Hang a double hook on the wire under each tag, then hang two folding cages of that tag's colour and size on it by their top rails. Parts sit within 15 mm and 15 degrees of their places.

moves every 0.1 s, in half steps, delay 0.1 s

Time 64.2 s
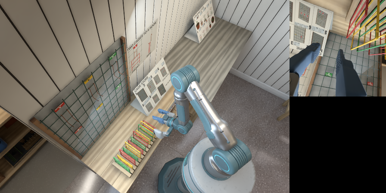C560 R530806388431555547443500418050e561681383

R587562547502502502500
R585562546
R585562546
R585560546
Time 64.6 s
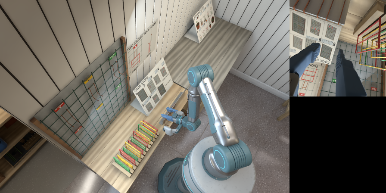C560 R547819398430553548443500418050e586695396

R587560547
R587560547500500500500
R585560546
R583562546
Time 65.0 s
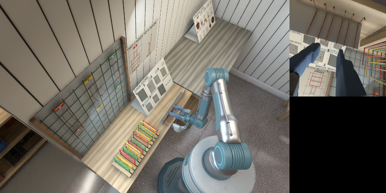C560 R565832408430553548443500418050e611706400

R572570540
R557578531
R534572516
R515554507
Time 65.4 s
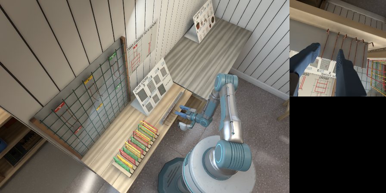C560 R577847415430553548443500418050e625719398

R504528499
R502510498
hold
R500496498500500500500
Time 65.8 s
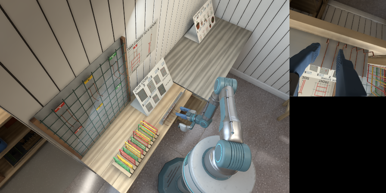C560 R577851415430553548443500418050e625723398

hold
hold
R487512506
R475526514
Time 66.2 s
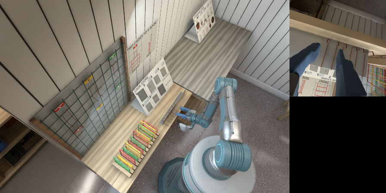C560 R577852416430553548443500418050e624724398

R469534515
R475532514
R480528510
R486524508500500500460
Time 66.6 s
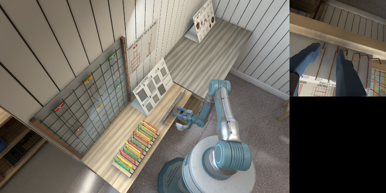C560 R571859419430553548443500418050e617730398

R493514505500500500460
R501504504500500500460
R504498503502500500460
R502496500502500500490
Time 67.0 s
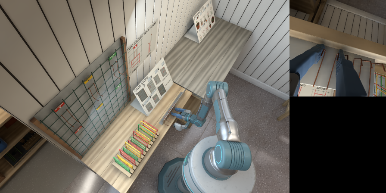C560 R570861420430553548443500418038e616732398

R500498498500502500490
R500496498500502500490
hold
hold
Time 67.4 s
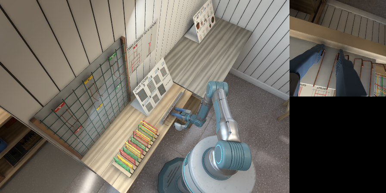C560 R570861420430553548443500418038e616732398

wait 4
R499498496
R497498493
hold
hold
hold
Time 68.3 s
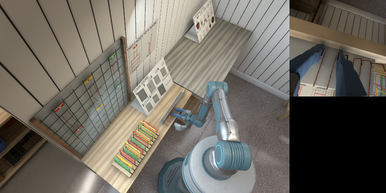C560 R570861420430553548443500418038e616733398

R500476498
R500456498
R500440498
R501436496
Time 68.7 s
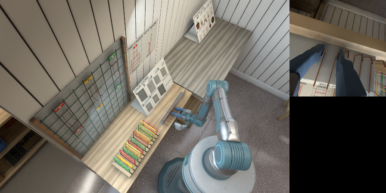C560 R570856420431553549443500418038e616726399

R501420496
R499404494
R492390488
R483386481
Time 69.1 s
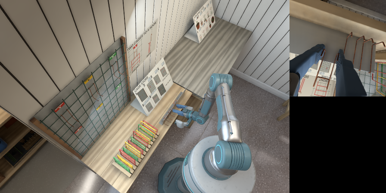C560 R570839419431553549442500418038e615708400

R468390474
R456396465
R441410457
R430422450
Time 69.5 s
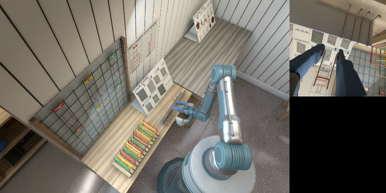C560 R563818414431553549442500418038e606688397

R416438446
R409452441
R404468437
R404478437
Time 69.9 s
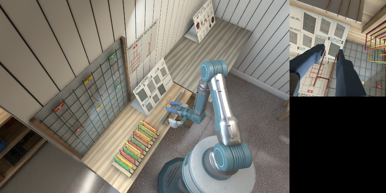C560 R546807403431553549443500418038e583680391

R402486437
R402490437
R402492437
R402492437
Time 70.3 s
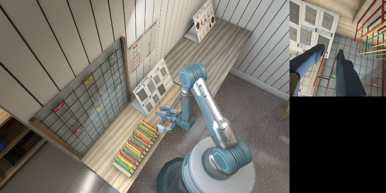C560 R526805391430553548443500418038e555679379

R402490437
R402490437
R404492437
R404492437
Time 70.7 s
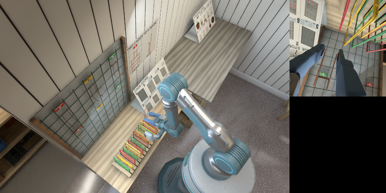C560 R506803379430553549443500418038e533677358

R401492439500498498500
R401492439
R403492439
R404492437
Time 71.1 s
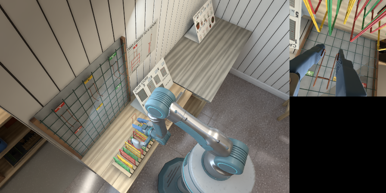C560 R486802367430553548443500418038e522673337

R403490439
R403490439
R403490439
R403490439
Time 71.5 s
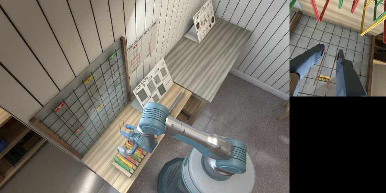C560 R466801354431553548443500418038e516672319

R403492439
R405492440
R405490442
R405490444
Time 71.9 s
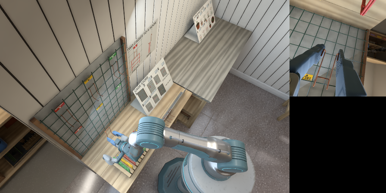C560 R445800342431553548443500418038e514674307

R404492450
R408492461
R424492482
R447494502
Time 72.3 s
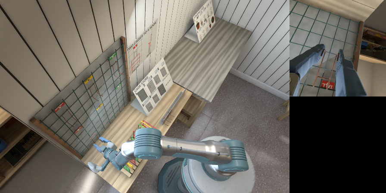C560 R426799333431553548443500418038e511679300

R472494509
hold
hold
hold
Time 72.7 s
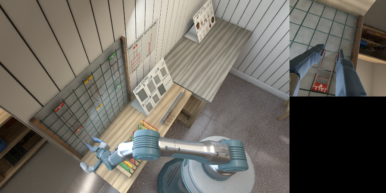C560 R420799334430553548443500418038e511680301

hold
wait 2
R506498503
hold
R506498503
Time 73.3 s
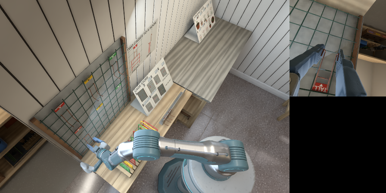C560 R420799334430553548443500418038e511680301

hold
hold
hold
R486494512
R467492524498500498500
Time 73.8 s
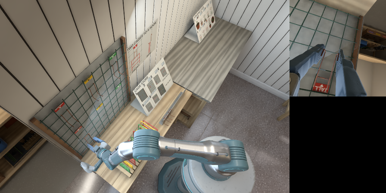C560 R419799335430553548443500418038e511681301

R455492532495500495500
R456492528495500495500
R470500521497500495500
R486510510
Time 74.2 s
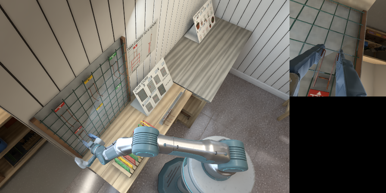C560 R411798340433557547443500418038e510684305

R499518504
R502520500
R502522500
R504524501
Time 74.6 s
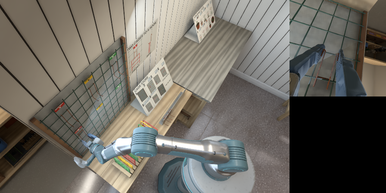C560 R410803341433557547443500418038e509688306

R504514501
hold
hold
hold
hold
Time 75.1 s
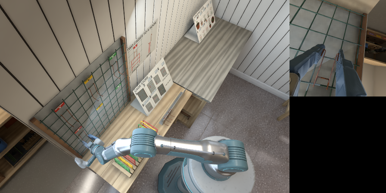C560 R410805341433557547443500418038e508690306

R502496500
hold
hold
R500496498500500500512
R499496496
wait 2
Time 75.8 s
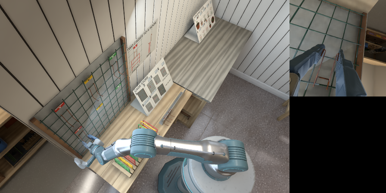C560 R409805340432557547443500418038e508690305

hold
hold
hold
hold
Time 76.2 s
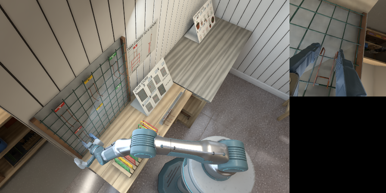C560 R409805340433557547443500418050e508690305

hold
hold
R525496484
R549496468
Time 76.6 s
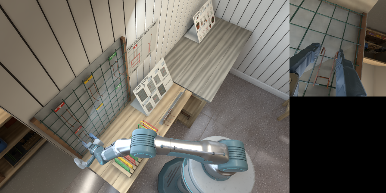C560 R411805339433557547443500418050e508689305

R572496454
R581496456
R594496477
R601494506
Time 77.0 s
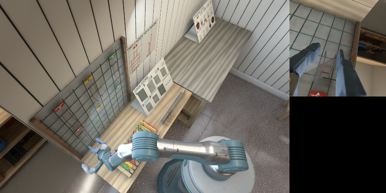C560 R426805331432557547443500418050e510682300

R605492538
R606492554
R605492560
R605492560502502502500
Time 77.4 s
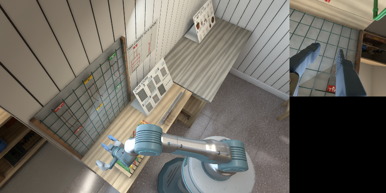C560 R447804340432557546443500418050e513675307

R603492560
R605492560
R603490560
R605492560
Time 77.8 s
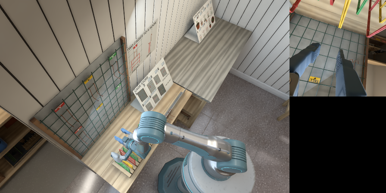C560 R467802351432556547443500418050e517671319

R603492560502500502500
R603492558
R603492558
R605492558
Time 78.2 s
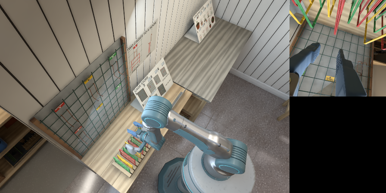C560 R488801363431555547443500418050e523671337

R605494560
R603492558
R603492558502500502500
R603492558
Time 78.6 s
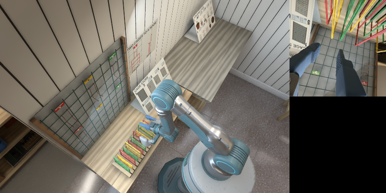C560 R508800375431555547443500417050e536673359

R603496558
R601498557502502502500
R602508553
R602516553
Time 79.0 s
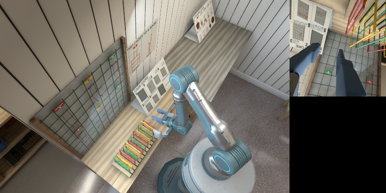C560 R529800387431554548443500418050e560676380

R598528551
R597538548
R590554541
R583566536500500500500
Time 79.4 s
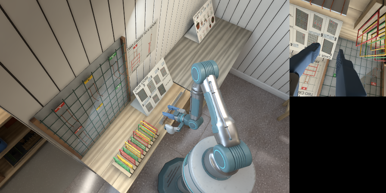C560 R549808397430554548443500418050e588684394

R572580528
R565590522
R552598514
R543604508500500500500
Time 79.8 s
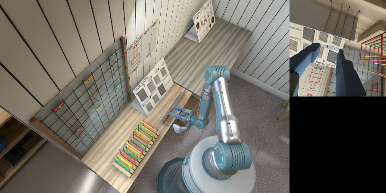C560 R562826402430553548444500417050e607702399

R532604502
R525600498
R517582495500502498500
R511560496
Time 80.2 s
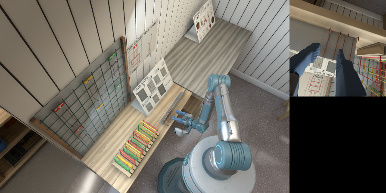C560 R567847403430553548444500417050e615723399

R505530497
hold
hold
hold
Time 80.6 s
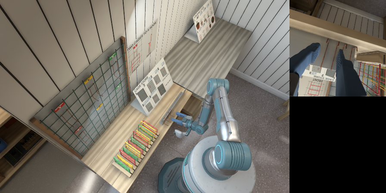C560 R568851403430553548443500418050e615726399

hold
R501498496
R499498496
R499498496
hold
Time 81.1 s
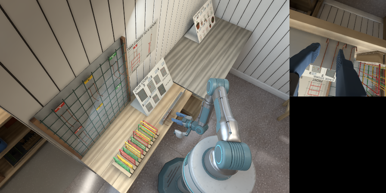C560 R568851402430553548443500418050e615726399

hold
R487512504
R475526512
R471534515
R477532514
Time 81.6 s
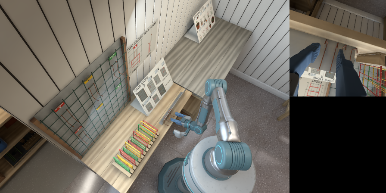C560 R564855404430553548443500418050e609730399

R482528511
R486524508500500500460
R495514507500500500460
R501504504500500500460
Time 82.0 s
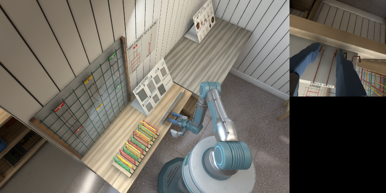C560 R561861407430553548443500418049e606735398

R504498503500500500460
R502498500500500500490
R500498498500500500490
R501498496500500500490
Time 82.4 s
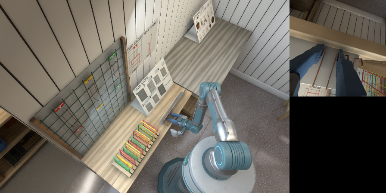C560 R561861407430553548443500418038e606735398

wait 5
R498478498
R500458498
R500444498
R500440498
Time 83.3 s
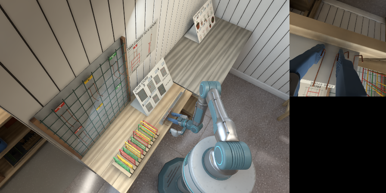C560 R561856407430553548443500418038e606729399

R501426496
R497412493
R481402490
R461402491
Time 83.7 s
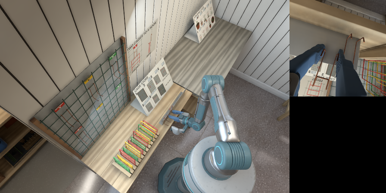C560 R561841407431554548443500418038e604713400

R434414492
R416428495
R405436495
R405440495
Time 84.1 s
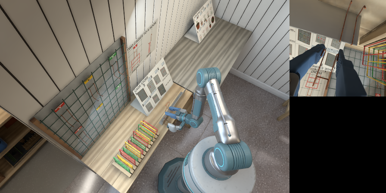C560 R547825406430554548443500418038e585697396

R403442494
R406444493
R403442494
R405442495502500500500
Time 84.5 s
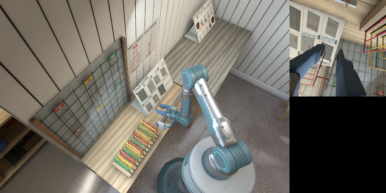C560 R528814405430553548443499418038e564684386

R403442494
R404444492
R403444494
R403444496
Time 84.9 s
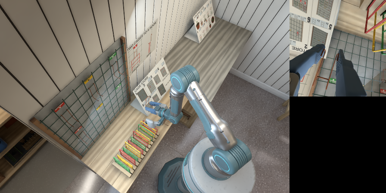C560 R508803404430553548443500418038e551673373

R402454502
R399466510
R404488523
R413504531
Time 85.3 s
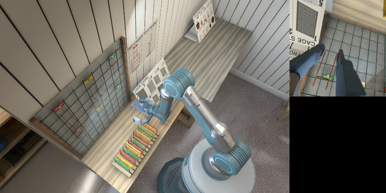C560 R488795406430553548443500418038e543668363

R435516531
R457516525
R479510512
R495502503
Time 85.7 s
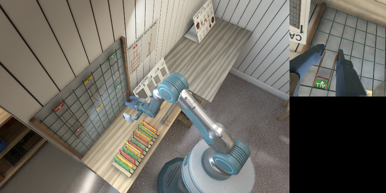C560 R475798412430553548443500418038e539673362

hold
hold
hold
hold
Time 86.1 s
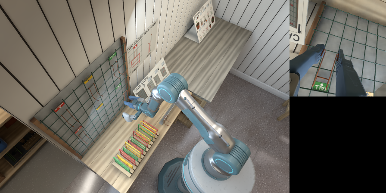C560 R475798412430553548443500418038e539673362

R484496511500500498500
R465496522499500496500
R454494530497500493500
R456496528498500491500
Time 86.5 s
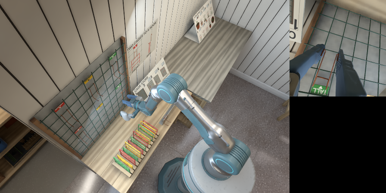C560 R469798416432555548443501418038e538674362

R470502521
R484512509
R496520501
R500522498
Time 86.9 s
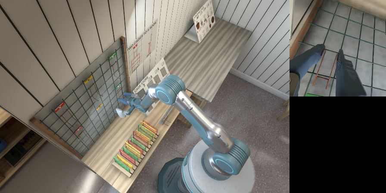C560 R464801419433557547443502418038e537677362

R503524496
R502522498
R500512498
hold
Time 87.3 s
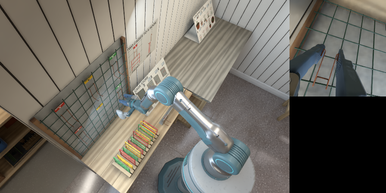C560 R464805419433557548443502418038e536681363

hold
hold
R499498496500500500512
R499498494
hold
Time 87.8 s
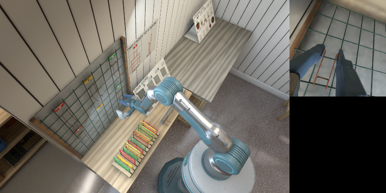C560 R464806419433557548443502418039e535681363

R501496496
R500496498
hold
hold
hold
